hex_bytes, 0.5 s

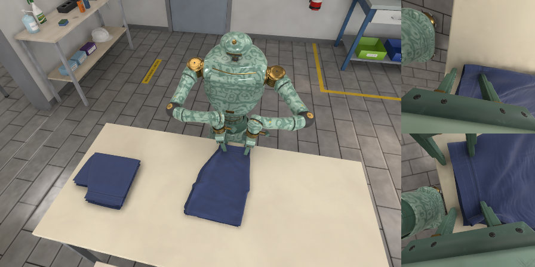R 118 1086 861, 28 95 -14, -21 -8 -97, 55. L 235 1089 835, -14 99 -6, -18 -8 -98, 52. Base. Camera 1106, -2 75 66, 100 3 0

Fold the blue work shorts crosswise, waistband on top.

8077F58338008008007FD7F57FA81A800800800880800800800
